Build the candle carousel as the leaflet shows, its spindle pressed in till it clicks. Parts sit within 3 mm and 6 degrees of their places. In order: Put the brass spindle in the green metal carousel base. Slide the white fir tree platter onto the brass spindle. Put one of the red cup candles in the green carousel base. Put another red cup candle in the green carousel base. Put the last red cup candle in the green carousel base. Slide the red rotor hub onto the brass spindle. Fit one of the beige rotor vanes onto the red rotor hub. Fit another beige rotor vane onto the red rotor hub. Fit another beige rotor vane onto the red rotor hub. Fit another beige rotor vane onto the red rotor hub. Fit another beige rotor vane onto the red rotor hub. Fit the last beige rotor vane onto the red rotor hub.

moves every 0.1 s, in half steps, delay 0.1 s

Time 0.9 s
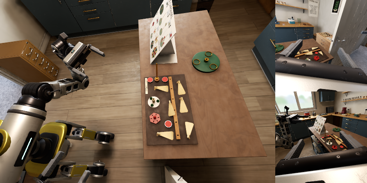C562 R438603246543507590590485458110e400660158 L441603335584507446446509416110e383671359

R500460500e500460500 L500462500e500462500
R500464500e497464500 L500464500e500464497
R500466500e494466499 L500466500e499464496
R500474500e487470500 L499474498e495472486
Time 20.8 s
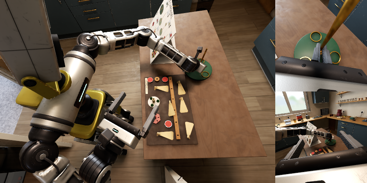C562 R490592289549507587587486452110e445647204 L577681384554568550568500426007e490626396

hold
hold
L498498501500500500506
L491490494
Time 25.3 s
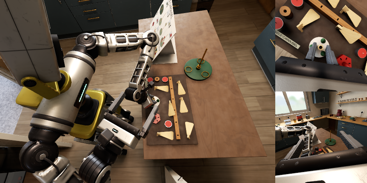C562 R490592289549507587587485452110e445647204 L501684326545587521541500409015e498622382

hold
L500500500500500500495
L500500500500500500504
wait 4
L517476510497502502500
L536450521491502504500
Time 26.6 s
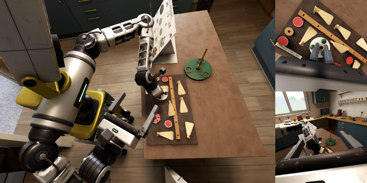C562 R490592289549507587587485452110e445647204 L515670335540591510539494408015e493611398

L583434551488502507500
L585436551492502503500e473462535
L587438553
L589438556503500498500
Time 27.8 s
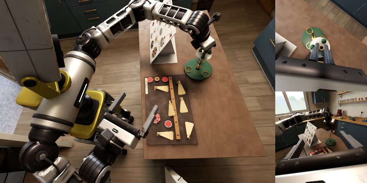C562 R490592289549507587587485452110e445647204 L569632369545587519539499408015e489594405

L500500500
hold
L501500504
L511502522
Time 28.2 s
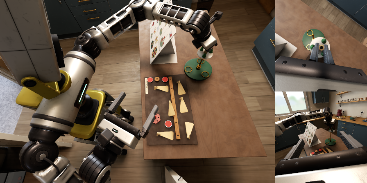C562 R490592289549507587587485452110e445647204 L569632369546587519539500408015e490594405

L523502540
L527504553
L527506553
L519514536
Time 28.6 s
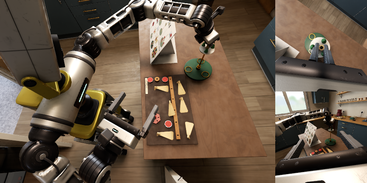C562 R490592289549507587587485452110e445647204 L574632379545587519539500408015e489594406

L509520516
L502520506
L501518502
L500522500
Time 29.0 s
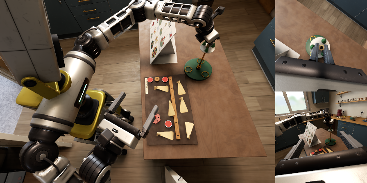C562 R490592289549507587587485452110e445647204 L576636382546587519539500408015e488596406

L500528500
L499544498e501510502
Re500500500 L499560498e498514501
L500570500e498520501
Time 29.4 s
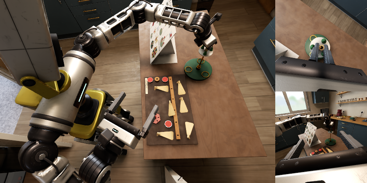C562 R490592289549507587587485452110e444647204 L576644382546587520539500408015e488598407

L500572500
L500568500
L500568500
L500570500
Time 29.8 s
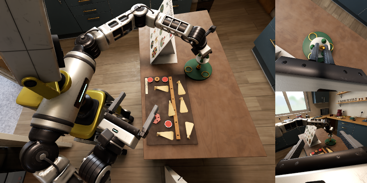C562 R490592289549507587587485452110e445647204 L576660382546587519539500408015e488603406

L500566500
L500550500
L499534498
L500518500
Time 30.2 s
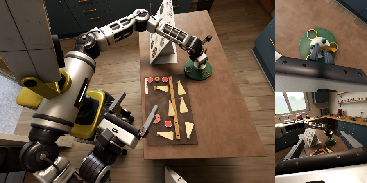C562 R490592289549507587587485452110e445647204 L576673382546587519539500408015e489609405

hold
hold
L500502500500500500515
hold
L500500500
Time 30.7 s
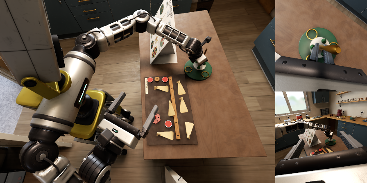C562 R490592289549507587587485452110e445647204 L576674382546587520539500408027e489609404

hold
L497498500
L488480497
L478458494
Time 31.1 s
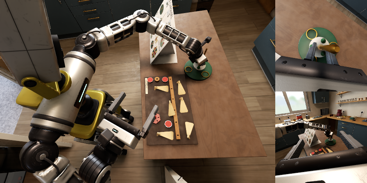C562 R490592289549507587587486452110e445647204 L576674382546587519539500408030e489609405

L474448489
L476456488
L487474492
hold
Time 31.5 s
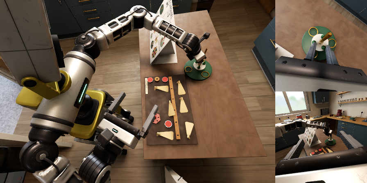C562 R490592289549507587587485452110e445647204 L571665380546587520539500408030e486606409

hold
hold
L471504491495498504505
L437510482489494508513
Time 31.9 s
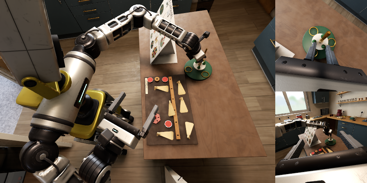C562 R490592289549507587587486452110e445647204 L570664380546587519539500408030e486605409

L410514480484490509500e461492539
L395518476483488510506
L391520474481486512500
L390522472484486512505
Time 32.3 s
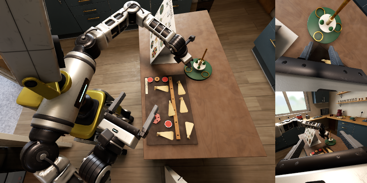C562 R490592289549507587587485452110e445647204 L549667375538592512547492412049e478605417

L389524475490486513500
L389528475494486512504
L390530477498484511500
L392532478501482512500
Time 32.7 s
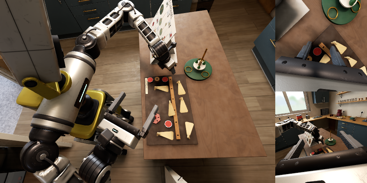C562 R490592289549507587587485452110e445647204 L525672369530595509557490418058e470606423

L392534478504482509500e498504501
L396532480507484510504e508508494
L412526483506486508500
L433522487505490506500
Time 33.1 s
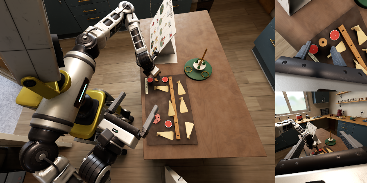C562 R490592289549507587587485452110e445647204 L501679365521596516567497426062e469607423

L464512492
L489504498501498502500
hold
L500500500
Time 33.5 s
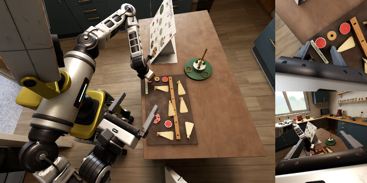C562 R490592289549507587587485452110e445647204 L495681363519596518570500429062e470610422

L500502500498500501494
L502516503
L505532506
L506538505
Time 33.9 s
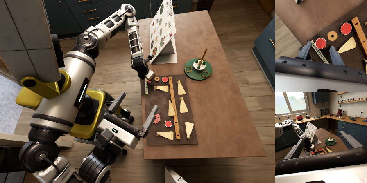C562 R490592289549507587587485452110e445647204 L495684364518597518570500429056e470610422

L504534502
L501520502
L501508502
hold
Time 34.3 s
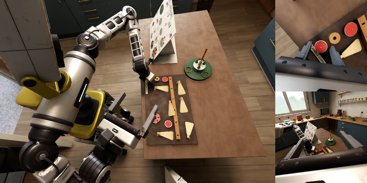C562 R490592289549507587587485452110e445647204 L496690365518597518570500429056e470613421

hold
L500500500501500502477
hold
hold
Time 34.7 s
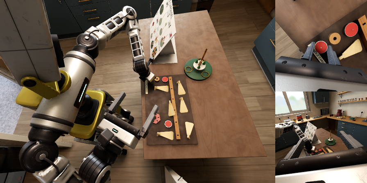C562 R490592289549507587587485452110e445647204 L496690365518597518570500429037e471613421

hold
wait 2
L500472500499502498500
L508446501
L544450509495506496500
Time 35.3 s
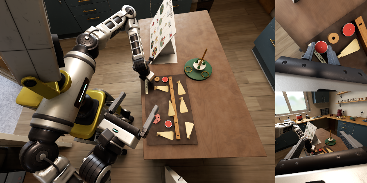C562 R490592289549507587587485452110e445647204 L496686365519597517570499428037e470612422

L584466520491512492500
L604480525490514490500
L606490526491514492500
L607494527495512494500e517494490
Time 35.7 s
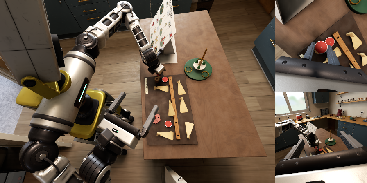C562 R490592289549507587587485452110e445647204 L515679369525596510563491423037e467607424

L609498526499512496500e531496482
L607502527503512500500e539500476
L604506530505512504500e548502467
L601508529508510507500
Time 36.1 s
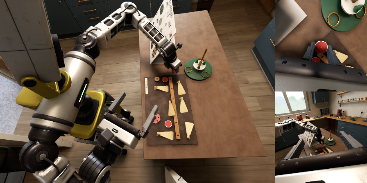C562 R490592289549507587587485452110e445647204 L539679375526596507556491417037e473607421

L599512529509510508500
L580518523509508506500
L554520515508506501500
L526514508
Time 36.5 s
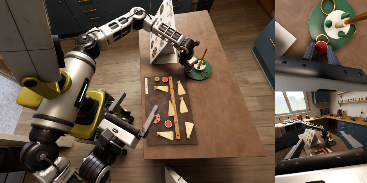C562 R490592289549507587587485452110e445647204 L558682381522597511550499413037e485609410

L507506502503500500500
hold
hold
L499514498502500499500
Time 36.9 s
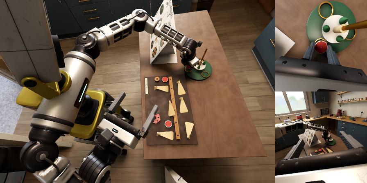C562 R490592289549507587587485452110e445647204 L560683381522597513550500413037e487610407

L499528498502500496500
L500528500
L500520500
L500510500
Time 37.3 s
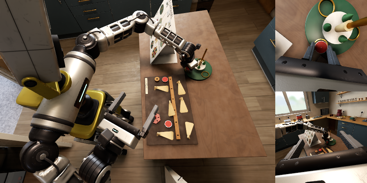C562 R490592289549507587587485452110e445647204 L560688381524596514550500413037e487612407

hold
L498502501
hold
L498502501500500500517
hold
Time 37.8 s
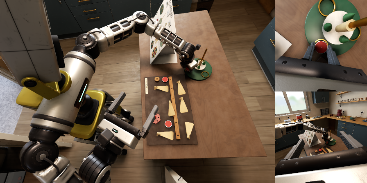C562 R490592289549507587587485452110e445647204 L560689381524596514550500413037e487612406

hold
hold
L500496500
L499482498
L496468495
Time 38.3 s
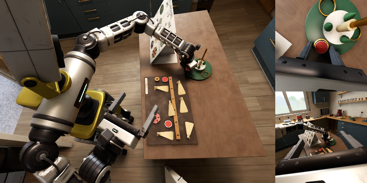C562 R490592289549507587587485452110e445647204 L560689381524596514550500413054e487612407

L494462495
L495464496
L497478500
hold
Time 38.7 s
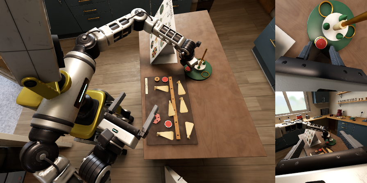C562 R490592289549507587587485452110e445647204 L559681380524596514549500413054e486609409

hold
hold
L475494476497510500503
L448486454496520498505
L427480439498526497500
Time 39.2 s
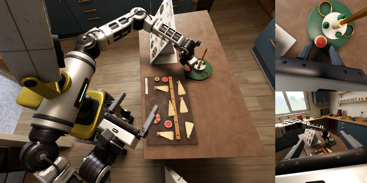C562 R490592289549507587587486452110e445647204 L556680378524596512547499412057e485609410

L416480428496530498500
L410482422497532502500
L406488423499532508503e493490508
L404494422500532513500e508490494
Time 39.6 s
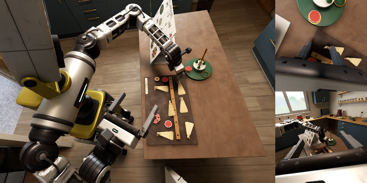C562 R490592289549507587587485452110e445647204 L539676363527596504526497404059e479607416

L407498425502530516500
L418502436503526518500
L436502451504520515500
L464500472502512509500
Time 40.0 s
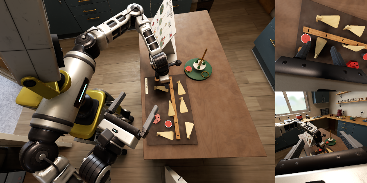C562 R490592289549507587587485452110e445647204 L519675347518598500504499400062e482607413

hold
hold
hold
B500500499
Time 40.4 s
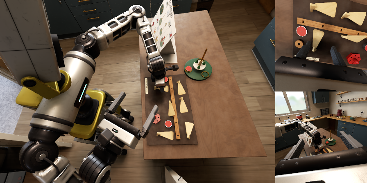C562 R490592289549507587587485452110e445647204 L514675344514599500499500400062e484607411

B500500492
B500500479
B500500463
R500500497 L500500497 B500500450
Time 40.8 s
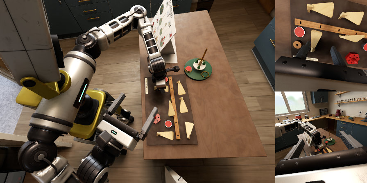C562 R489592287552507585585485450110e442647203 L515675341514599500496500400062e487607409

B500500440
L499500498 B500500434
B500500431
B500500431
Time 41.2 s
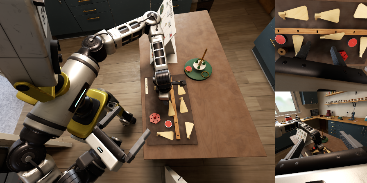C562 R484592272566507575575485435110e423647199 L519675321514599497478500402062e504607393

B500500435
R500500500 B500500443
B500500454
B500500467
